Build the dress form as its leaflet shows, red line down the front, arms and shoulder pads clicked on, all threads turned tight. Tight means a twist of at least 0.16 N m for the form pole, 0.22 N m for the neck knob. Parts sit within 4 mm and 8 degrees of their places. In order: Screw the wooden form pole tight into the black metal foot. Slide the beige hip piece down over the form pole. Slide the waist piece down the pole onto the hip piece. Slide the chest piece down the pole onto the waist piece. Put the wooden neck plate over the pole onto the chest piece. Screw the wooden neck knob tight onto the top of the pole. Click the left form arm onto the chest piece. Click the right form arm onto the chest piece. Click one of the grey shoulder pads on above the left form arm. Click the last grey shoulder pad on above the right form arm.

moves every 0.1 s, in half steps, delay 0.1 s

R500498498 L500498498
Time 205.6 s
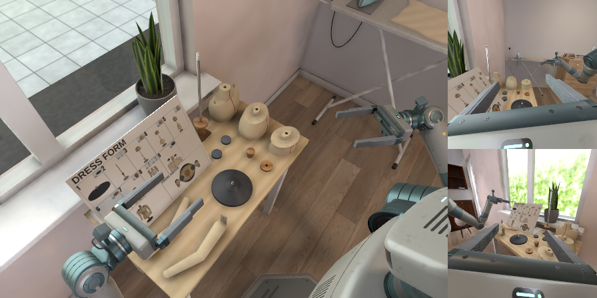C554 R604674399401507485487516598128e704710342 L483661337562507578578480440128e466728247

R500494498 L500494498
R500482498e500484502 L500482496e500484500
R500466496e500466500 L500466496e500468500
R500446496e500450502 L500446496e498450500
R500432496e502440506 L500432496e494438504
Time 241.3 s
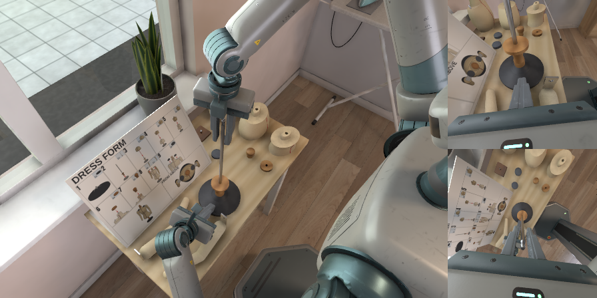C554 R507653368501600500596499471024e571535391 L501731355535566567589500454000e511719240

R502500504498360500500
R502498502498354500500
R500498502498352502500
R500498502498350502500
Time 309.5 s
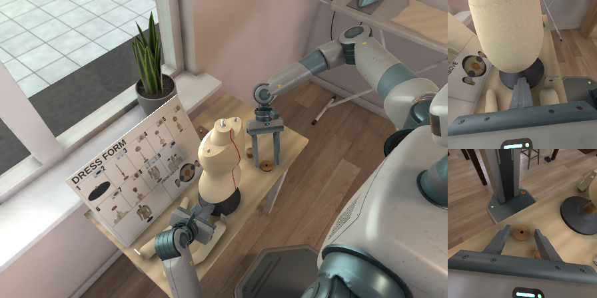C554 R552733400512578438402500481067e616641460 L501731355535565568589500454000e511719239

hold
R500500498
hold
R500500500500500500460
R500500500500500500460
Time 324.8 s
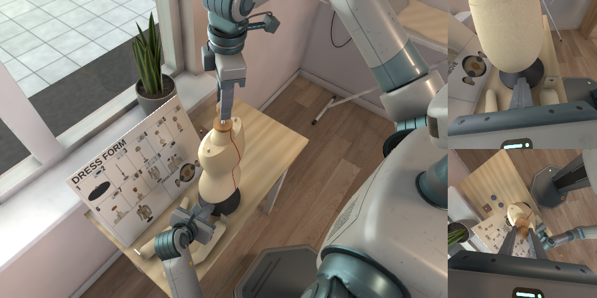C554 R507625367500600500521500402031e566568428 L501731355535565568589500454000e511719239

hold
hold
R502498500
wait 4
R502498502
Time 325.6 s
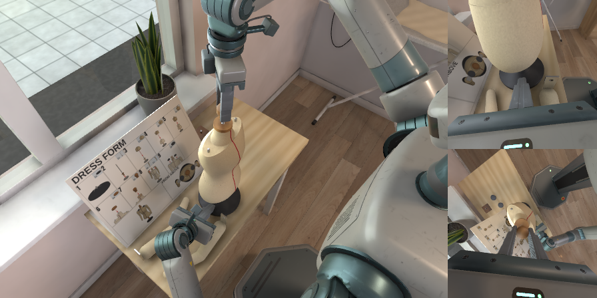C554 R507626367500600500521500402031e565568428 L501731355535565568589500454000e511719239

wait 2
R502500502
R502506504
R502510504
R502514504
R502514502
R502514502
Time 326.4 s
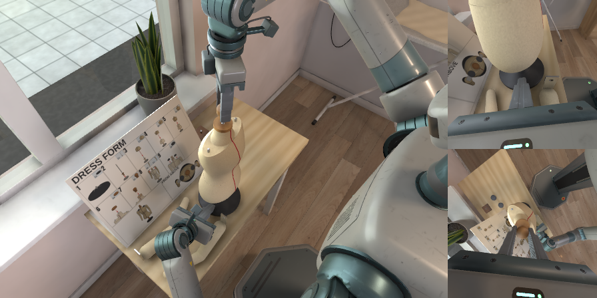C554 R507628368500600500521500402031e566569429 L501731355535565568589500454000e511719239

R502514500
R502514500
R502512500
hold
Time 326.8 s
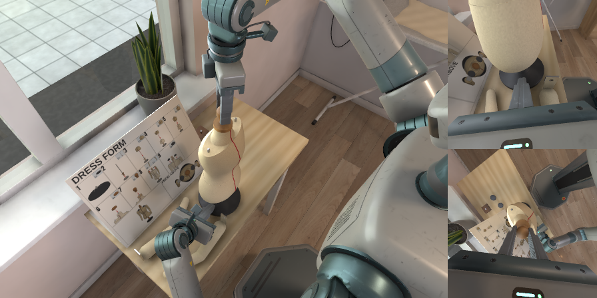C554 R507630368500600500521500402031e565570429 L501731355535565568589500454000e511719239

hold
hold
R502502500500546500500e508480494
R502502500500592500500
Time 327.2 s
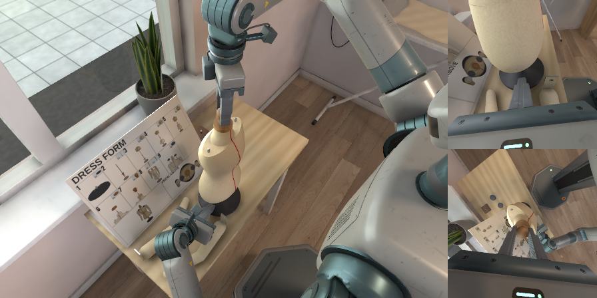C554 R507631368500600500521500402031e565571429 L501731355535565568589500454000e511719239

R502502500500632500500e523448481
R502502500500648500500
R502502500500652500500e527442471
R502502500500654500500
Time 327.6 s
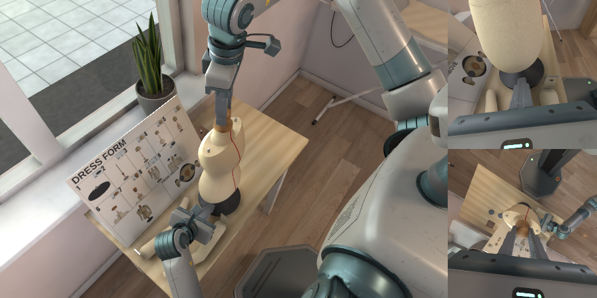C554 R507631368500600500466500406031e568564427 L501731355535565568589500454000e511719239

R502502500500654500500e525438463
R502502500500654500500
R502502500500654500500e524436453
R502502500500648500500
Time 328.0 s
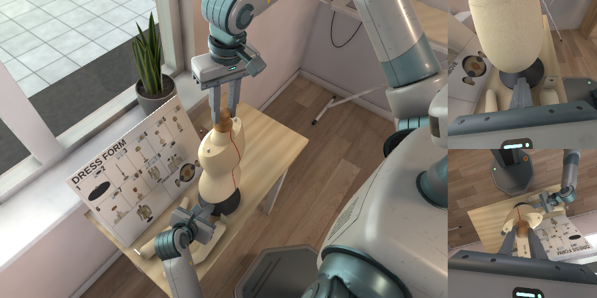C554 R507631368500600500407500462031e572555422 L501731355535565568589500454000e511719239

R500502500500622500500
R500502500500594500500e511462462
R500502500500570500500
R500502500500558500500
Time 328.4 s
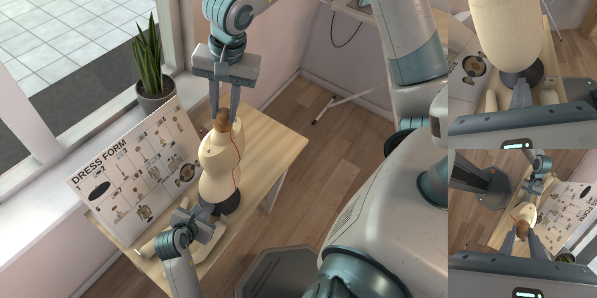C554 R507631368500600500405500531031e576546415 L501731355535565568589500454000e511719239

R500502500500552500500
R500502500500550500500
R500502500500550500500
R500502500500550500500e505480472
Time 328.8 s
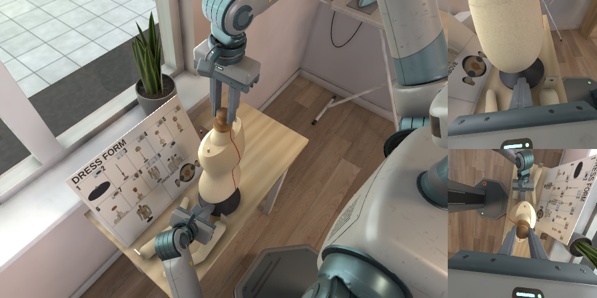C554 R508631368500600500419500558031e577543412 L501731355535565568589500454000e511719239

R500502500500550500500
R500502500500550500500
R500502500500550500500
R500502500500550500500
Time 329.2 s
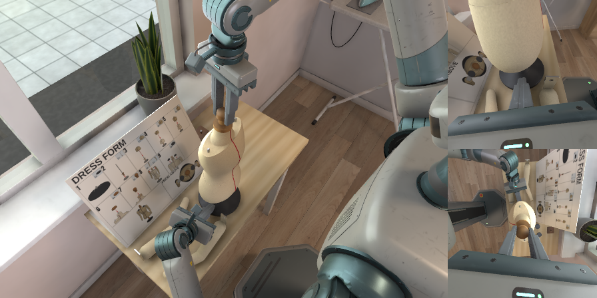C554 R508631368500600500438500578031e579539408 L501731355535565568589501454000e511719239

R500502500500550500500
R500502500500550500500
R500502500500550500500e501480468
R500502500500552500500
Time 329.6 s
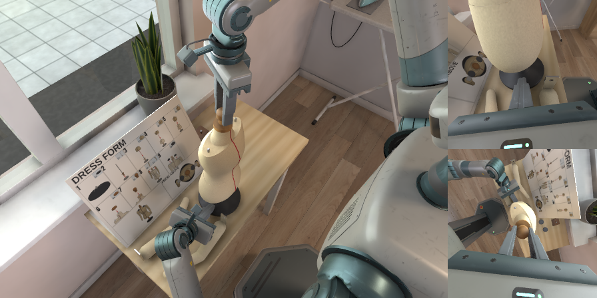C554 R508631368500600500458500591031e580537404 L501731355535565568589500454000e511719239

R500502500500552500500
R500502500500550500500
R500502500500550500500
R500502500500550500500
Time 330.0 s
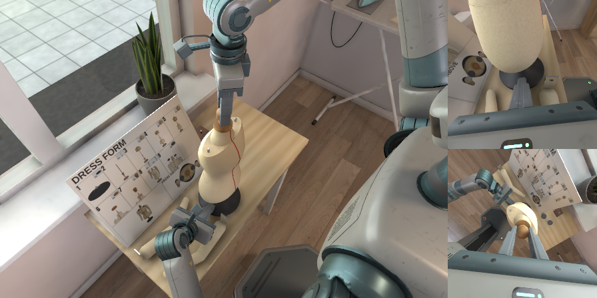C554 R508631368500600500485500599031e581533399 L501731355535565568589500454000e511719239

R500502500500550500500
R500502500500550500500e499484462
R500502500500550500500
R500502500500556500500
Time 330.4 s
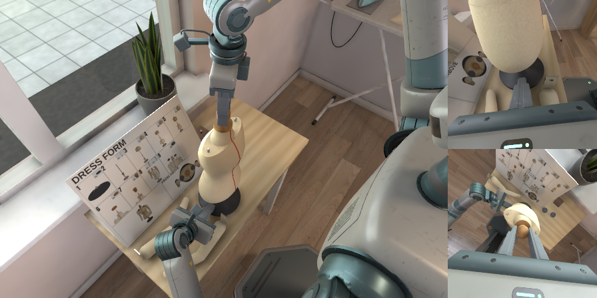C554 R508631368500600500516500599031e581531394 L501731355535565568589500454000e511719239

R500502500500580500500
R500502500500610500500
R500502500500632500500e499472400
R500502500500644500500e497476402
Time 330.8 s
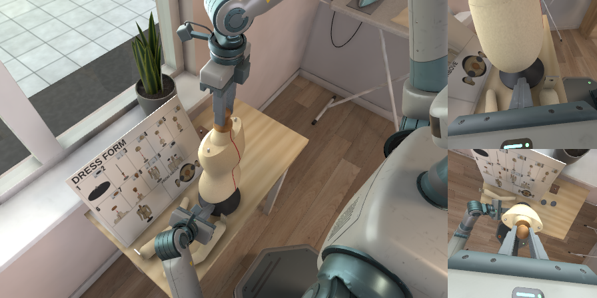C554 R508631368500600500546500589031e582527386 L501731355535565568589500454000e511719239

R500502502502646500500e496486432
R500502502502646500500e495494466
R500502502500646500500e496498488
R500502502500644500500e496500498
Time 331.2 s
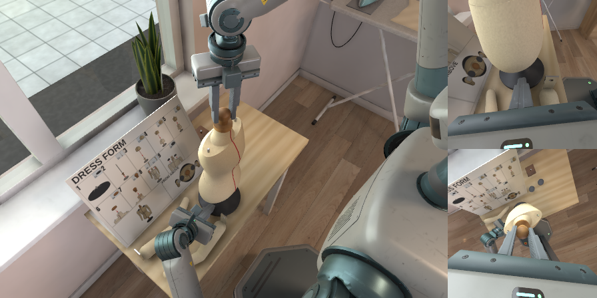C554 R507631368500600500597500523031e582524375 L501731355535565568589501454000e511719239

R500502502500614500500e496502502
R502502502500572500500
hold
hold
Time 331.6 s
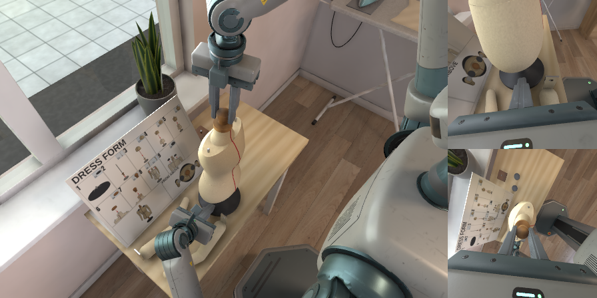C554 R507631368500600500593500462031e582524374 L501731355535565568589500454000e511719239

hold
hold
R502500502500500500500
hold
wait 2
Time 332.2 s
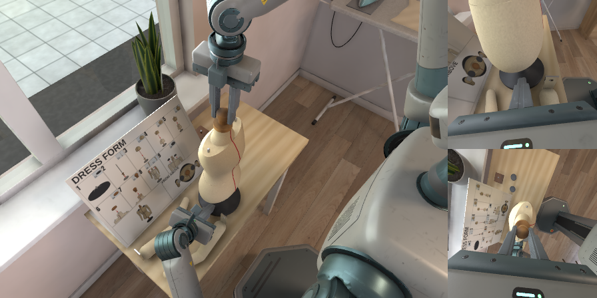C554 R507631368500600500589500454031e583524374 L501731355535565568589500454000e511719239

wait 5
R502500502500500500514
hold
hold
hold
R502500500500482500500e499508530
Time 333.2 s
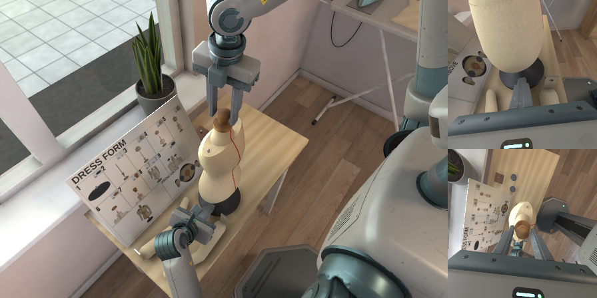C554 R507631368500600500589500454045e582524374 L501731355535565568589500454000e511719239

R504500498500442500500e495530600
R502502498500400500500e486560668
R502502504500374500500e480580685
R498500506500362502500
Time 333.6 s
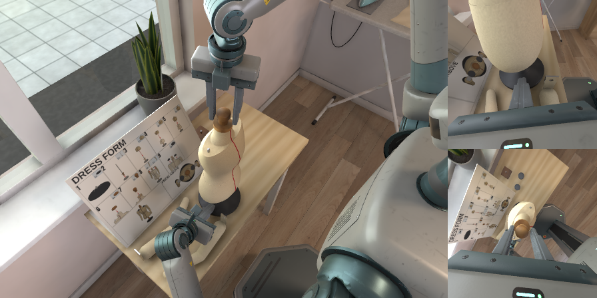C554 R508632367501600500599499484045e582527385 L501731355535564568589500454000e511719239

R498498504500358502500
R500496500500356502500
R502498500500356500500
R502500502498356500500e478562567
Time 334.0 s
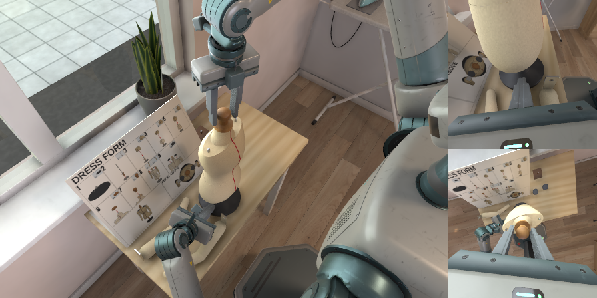C554 R507631368500600500582500558045e578539407 L501731355535565568589500454000e511719239

R502500502498356500500
R500500500498356500500
R502498500500356500500
R502500500500356500500
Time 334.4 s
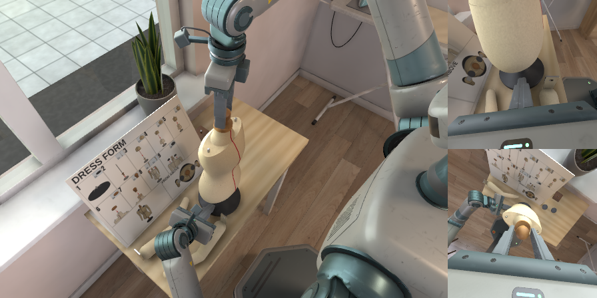C554 R507631368500600500517500598045e575548417 L501731355535565568589500454000e511719239

R502500502500356500500e475560541
R502500502500366500500
R502500500500394500500
R502498500500420500500
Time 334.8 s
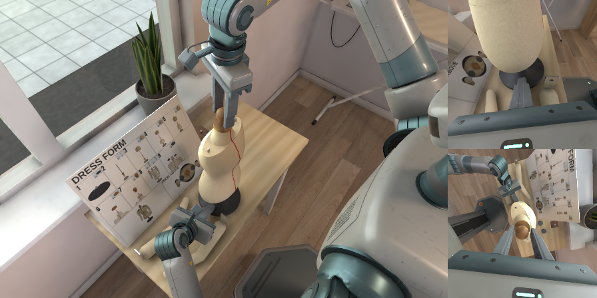C554 R507631368500600500452500588045e571558424 L501731355535565568589500454000e511719239

R500498500500440500500
R502500500500448500500
R500500500500452500500
R502500500500454500500
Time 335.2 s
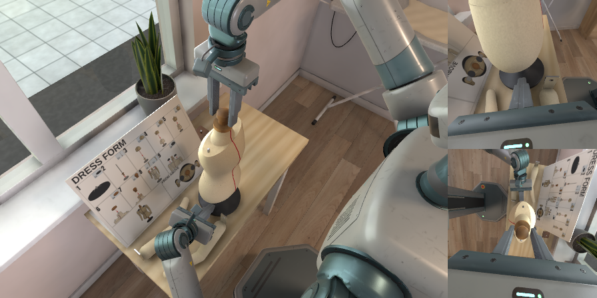C554 R507631368500600500422500562045e569563426 L501731355535565568589500454000e511719239

R502500500500454500500e492516506
R502498500500454500500
R502500500500454500500
R502500500500454500500
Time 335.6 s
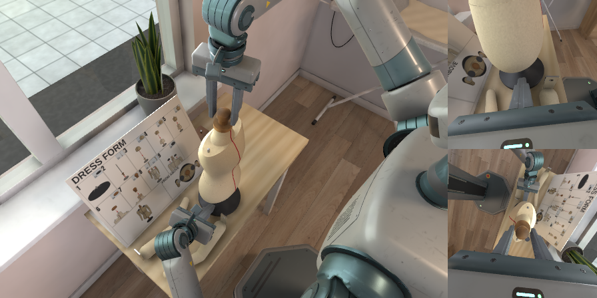C554 R507631368500600500407500537045e568565428 L501731355535565568589500454000e511719239

R502500502500454500500e496506502
R502500502500450500500
R502498500500426500500
R502498500500396500500e484536511
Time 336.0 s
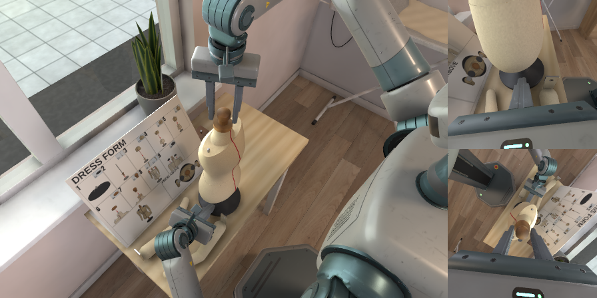C554 R507631368500600500401500512045e567567428 L501731355535565568589500454000e511719239

R502500500500372498500
R500500502500360500500e476550513
R502500500500358498500
R502500500500356500500
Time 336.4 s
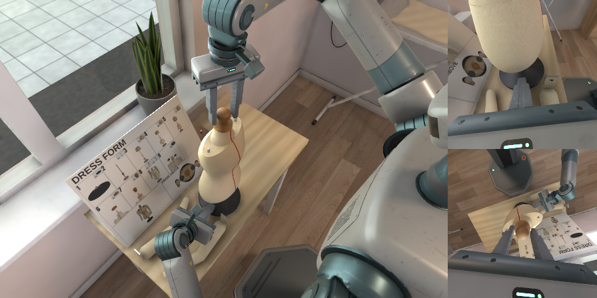C554 R507631368500600500415500448045e564573430 L501731355535565568589500454000e511719239

R502500500500356500500e474552509
R502500500500362500500
R500500500500398500500
R502500500
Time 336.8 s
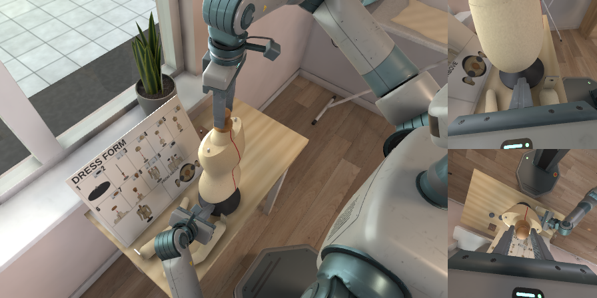C554 R507631368500600500474500403045e560581432 L501731355535565568589500454000e511719239

hold
R502498500500492500460
R502498500500498500460
R502498500500500500460
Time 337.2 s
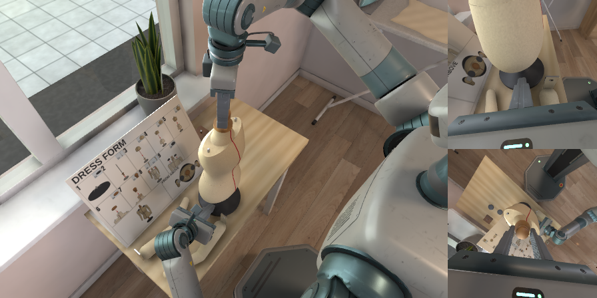C554 R507631368500600500491500400033e559584432 L501731355535565568589500454000e511719239

R502500500500500500490
R502500500500508500490e506488498
R502500500500544500490e522454493
R502500500500586500500
R502500500500620500500e530434487
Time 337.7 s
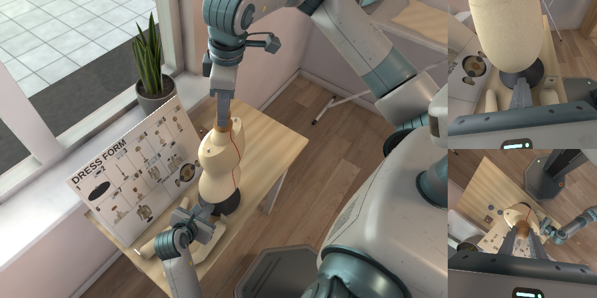C554 R507631368500600500486500401032e560582432 L501731355535565568589500454000e511719239

R502500500500636500500
R502500500500642500500
R502500500500644500500e525448483
R500500500500644500500e519458485
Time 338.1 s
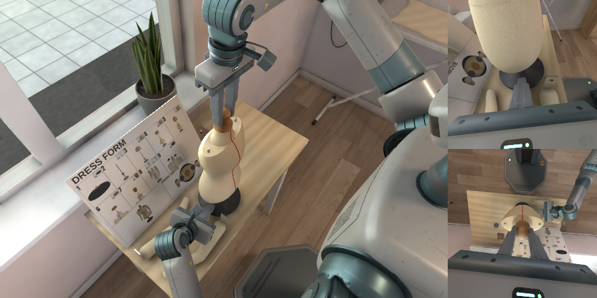C554 R507631368500600500427500431032e564572430 L501731355535565568589500454000e511719239

R500500500500642500500
R500500500500642500500
R500500500500640500500
R500500500500618500500e519458479
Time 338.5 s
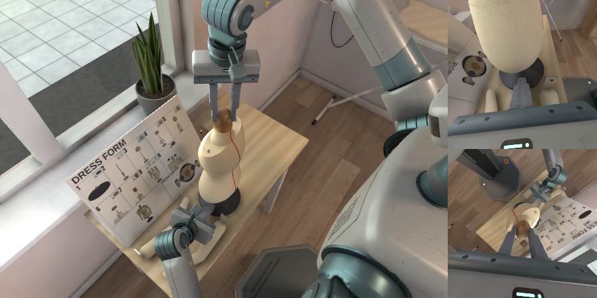C554 R507631368500600500400500492032e568565427 L501731355535565568589500454000e511719239

R500500500500590500500
R500500500500566500500
R500500500500554500500
R500500500500550500500
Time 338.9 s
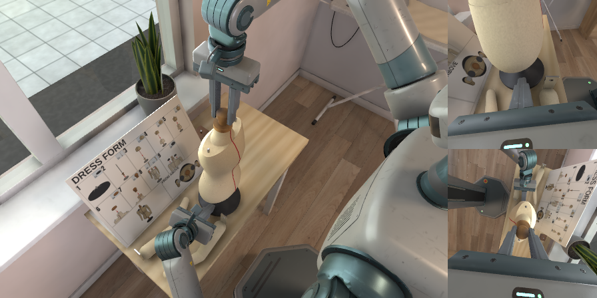C554 R507632368500600500414500551032e570559424 L501731355535565568589501454000e511719239

R500500500500548500500
R500500500500548500500
R500500500500548500500
R500500500500548500500e509478484
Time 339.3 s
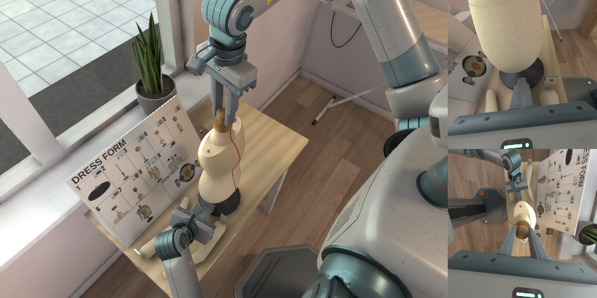C554 R507632368500600500432500573032e572556423 L501731355535565568589500454000e511719239

R500500500500548500500
R500500500500548500500
R500500500500550500500
R500500500500574500500
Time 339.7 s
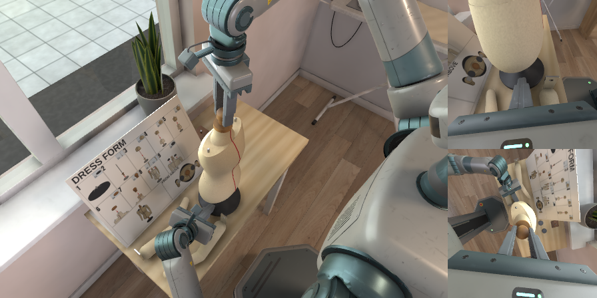C554 R508632368500600500456500590032e573553420 L501731355535565568589500454000e511719239

R500500500500602500500e515456462
R500500500500626500500
R500500500500638500500
R500500500500642500500
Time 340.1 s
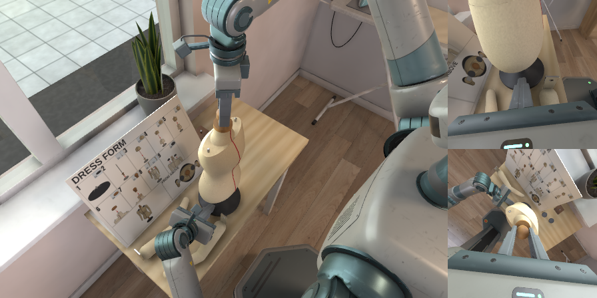C554 R508632368500600500493500600032e575547416 L501731355535565568589500454000e511719239

R500500500500644500500e518442431
R500500500502646500500
R500500502502646500500
R500500502502646500500
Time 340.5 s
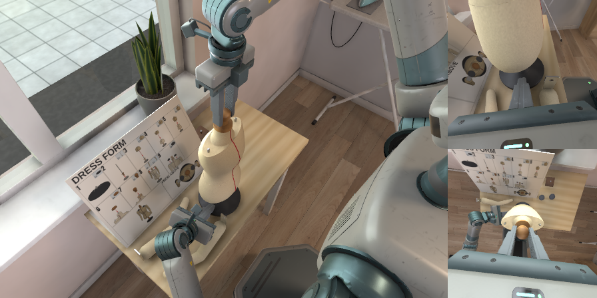C554 R507632368500600500571500570032e579538406 L501731355535565568589500454000e511719239

R500500502500644500500
R500500502502642500500e507454402
R500500502502638500500e505464410
R500500502502606500500
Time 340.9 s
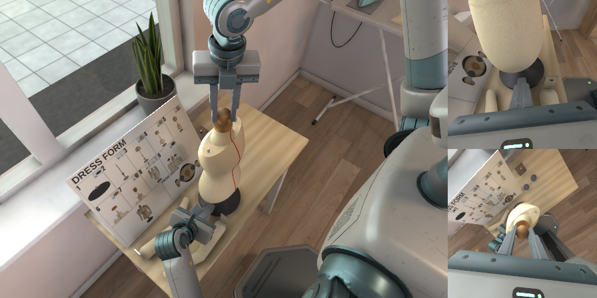C554 R507632368500600499600500500032e581530393 L501731355535565568589500454000e511719239

R502500502500564500500
R502500502500528500500
hold
hold
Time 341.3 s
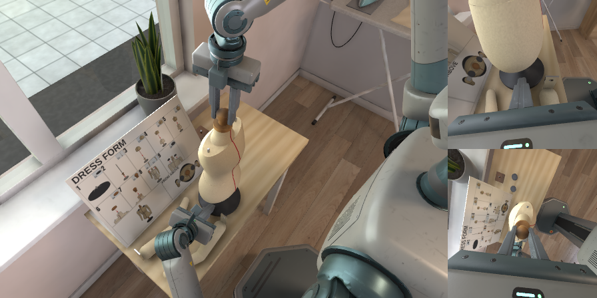C554 R507632368500600500589500455032e582527385 L501731355535565568589500454000e511719239

hold
R502500502500500500513
hold
hold
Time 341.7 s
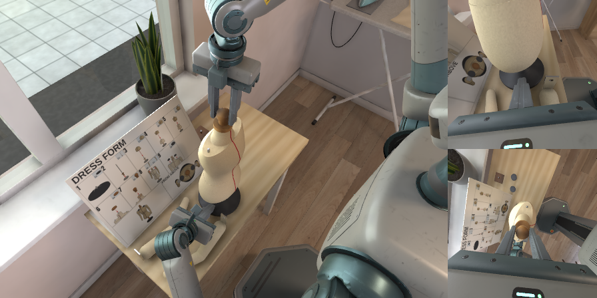C554 R507632368500600500589500454037e582527384 L501731355535565568589500454000e511719239

R502498500
R502498500500498500500
R502500498500464498500e490526562
R502500500500422500500e484550610
R502500502500384500500
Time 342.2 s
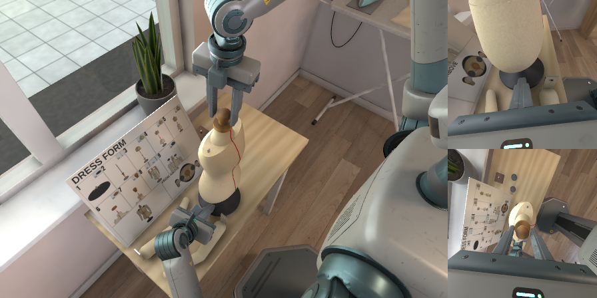C554 R507632368500600500590500457045e582527386 L501731355535565568589500454000e511719239

R500498506500366502500
R502498502500358500500
R502498500500358500500
R502500500500356500500
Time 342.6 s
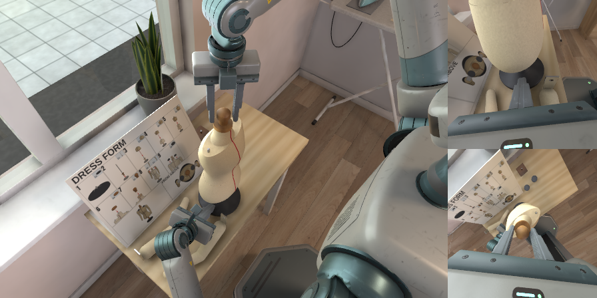C554 R507632368500600500598500522045e579537404 L501731355535565568589500454000e511719239

R500500502498356500500
R500500502498356500500e476564563
R502500502498356500500
R502498500500356500500
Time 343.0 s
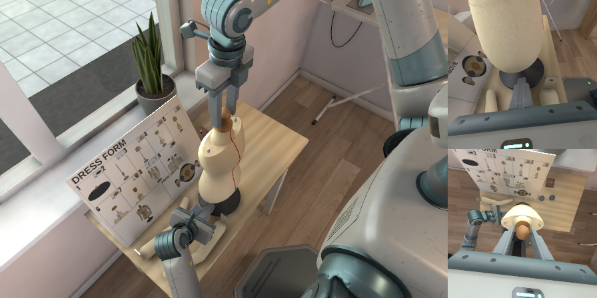C554 R507632368500600500554500584045e575547415 L501731355535565568589500454000e511719239

R502500500500356500500
R502500500500356500500e475560539
R502500500500356500500
R502500500500354500500
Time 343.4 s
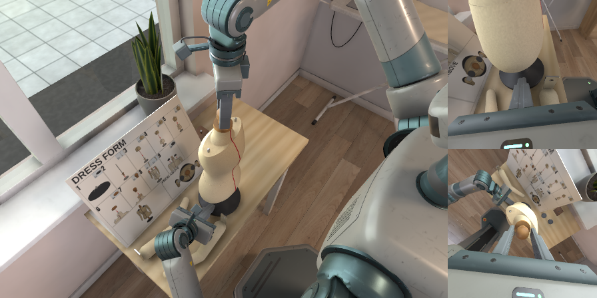C554 R507632368500600500479500598045e571556423 L501731355535565568589500454000e511719239

R502500500500356500500e475558529
R502500500498380500500
R502500502500408500500
R502498500500434500500
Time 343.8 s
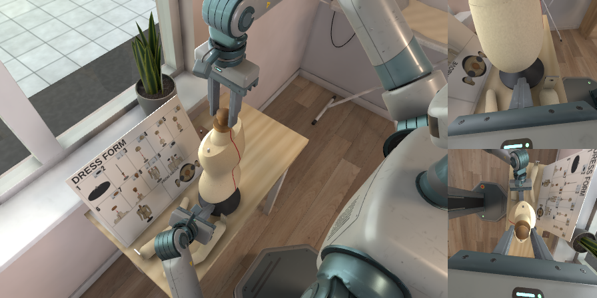C554 R507632368500600500417500556045e568565427 L501731355535565568589500454000e511719239

R500498500500448500500e492510502
R502498500500454498500
R502500500500454498500e496504500
R502500500500438500500
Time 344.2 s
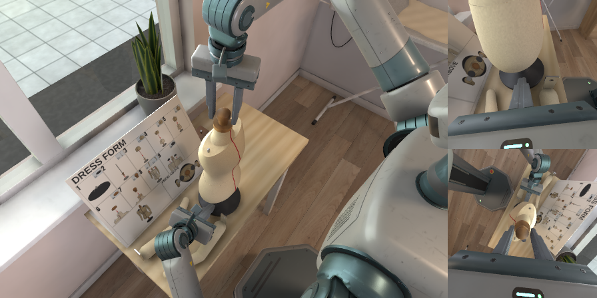C554 R507632368500600500403500525045e567568428 L501731355535565568589500454000e511719239

R502500500500410500500
R502500500500384500500e479544515
R500500502500366500500
R500500500500358500500
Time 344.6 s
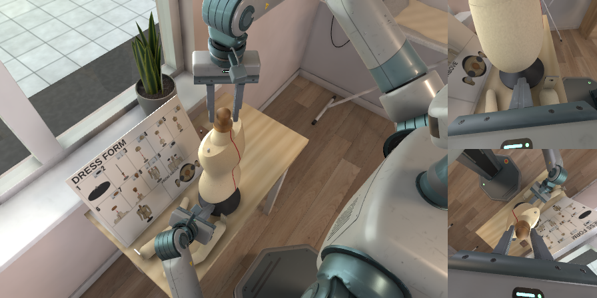C554 R507632368500600500400500492045e565571430 L501731355535565568589500454000e511719239

R502500500500356500500e476552511
R502500500500356500500
R502498502500356500500
R502500500500378500500
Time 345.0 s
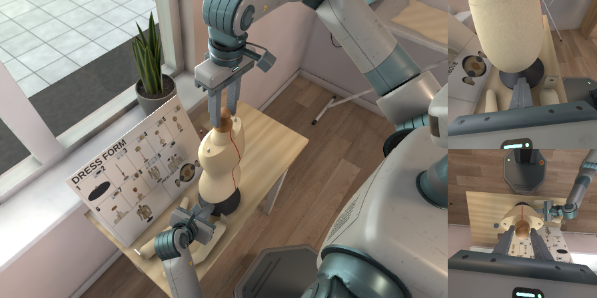C554 R507632368500600500441500420045e561580432 L501731355535565568589500454000e511719239

R502500500500420500500
R502500500
hold
R502498500500496498460
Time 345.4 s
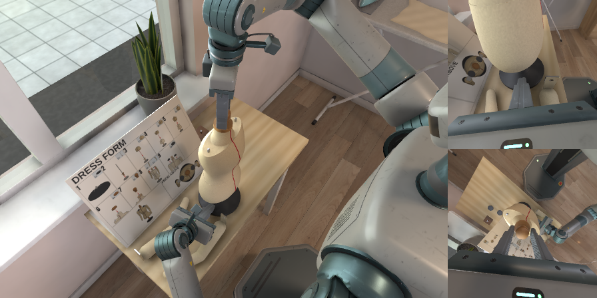C554 R507632368500600500489500401045e558585432 L501731355535565568589500454000e511719239

R502500500500498500460
R502500500500500500461
hold
R500500500500524500500e516464495
